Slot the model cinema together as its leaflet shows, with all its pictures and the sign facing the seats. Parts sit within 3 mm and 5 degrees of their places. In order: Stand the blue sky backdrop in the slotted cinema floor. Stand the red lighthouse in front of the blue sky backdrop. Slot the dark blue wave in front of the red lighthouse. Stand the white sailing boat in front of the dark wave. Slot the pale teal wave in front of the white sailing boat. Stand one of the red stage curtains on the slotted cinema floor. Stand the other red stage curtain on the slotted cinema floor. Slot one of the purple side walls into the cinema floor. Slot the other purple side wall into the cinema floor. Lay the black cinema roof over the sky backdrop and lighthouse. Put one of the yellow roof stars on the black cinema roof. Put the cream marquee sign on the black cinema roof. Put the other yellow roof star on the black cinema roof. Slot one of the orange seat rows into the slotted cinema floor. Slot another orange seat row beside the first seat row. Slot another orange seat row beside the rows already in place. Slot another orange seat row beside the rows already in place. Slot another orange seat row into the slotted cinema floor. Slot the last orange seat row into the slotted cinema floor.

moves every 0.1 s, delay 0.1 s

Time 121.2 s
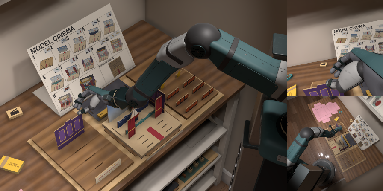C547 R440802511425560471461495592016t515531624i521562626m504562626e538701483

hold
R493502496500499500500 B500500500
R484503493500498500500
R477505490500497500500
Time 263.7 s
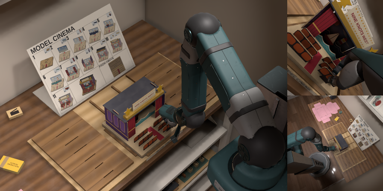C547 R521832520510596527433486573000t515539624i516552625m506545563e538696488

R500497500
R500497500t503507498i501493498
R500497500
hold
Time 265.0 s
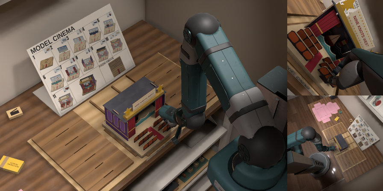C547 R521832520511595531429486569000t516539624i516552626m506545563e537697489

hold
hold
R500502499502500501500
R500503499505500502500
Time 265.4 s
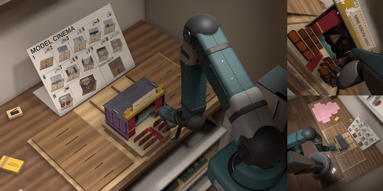C547 R521832520511595531429486569000t516539624i516552626m506545563e537698489

R501504499506500503500
R501504499506500503500
R501504499506500503500
R501504499505500503500
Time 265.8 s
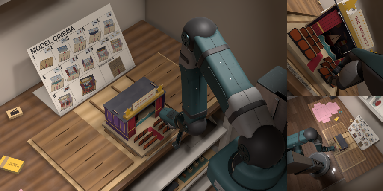C547 R521833520508592537430478568000t516539624i516552626m506545563e536702490

R501503500504500502500
hold
R500500500500500500500
hold
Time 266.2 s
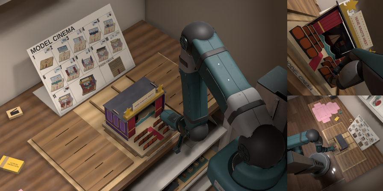C547 R521834519505590542431473567000t516539624i516552626m506545563e536706492

Rt501507498i501493497
Rt501506498i501495498
Rt500502499i500498499
Rt500499500i500501500
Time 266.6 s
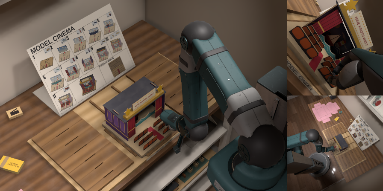C547 R521834519505591542431473567000t516539624i516553626m506545563e536705492

Rt500496500i499503500
Rt500495500i499505500
Rt500494500i499508500m500500502
Rt500498500i499505500m500499507
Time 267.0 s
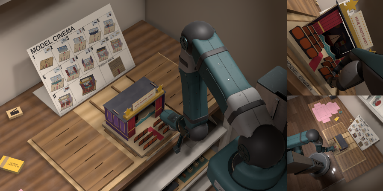C547 R521834519505591542431473567001t515535624i516556626m507545563e536705492

Rm500499505
R500499500t500502500m500497505
R500492499m500499504
R501484499
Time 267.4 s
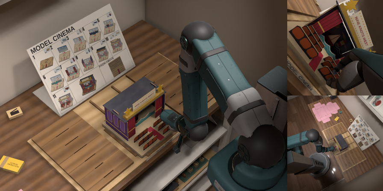C547 R521834519505591542431473567002t515534624i515560626m507542570e536704491

R503476497
R507471494499501499500m500501502
R513467488495502498500
R518467483491503496500
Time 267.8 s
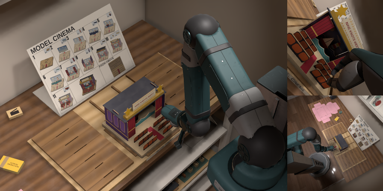C547 R523823518506591541431474568002t515534624i515560626m507543573e539691487

R518473484490502495500m500500501
R513481488492502496500
R507490494
hold
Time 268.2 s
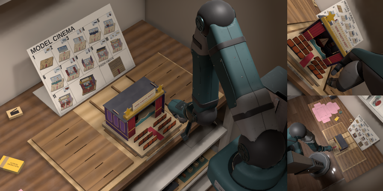C547 R529814511512594530432485572002t515534624i515560626m507543574e544679480

R501500500
hold
hold
hold
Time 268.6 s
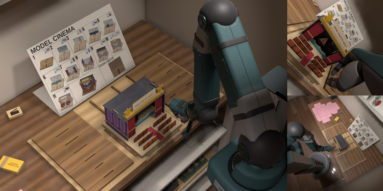C547 R530813511513595529432487572002t515534624i515560626m507543574e545678479

hold
hold
hold
hold
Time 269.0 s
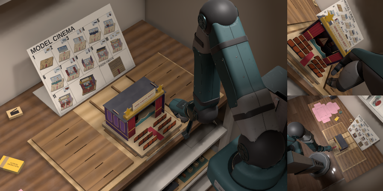C547 R530813511513595529432487572002t515534624i515560626m507543574e545678479

done
